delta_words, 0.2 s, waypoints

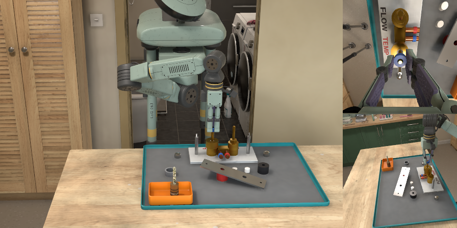R 150 745 1688, 0 100 0, 3 0 -100, 23. Base. Camera 879, 0 38 92, 100 0 0

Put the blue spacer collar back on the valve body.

R down 40 tipaway 0 close 22 B500500500
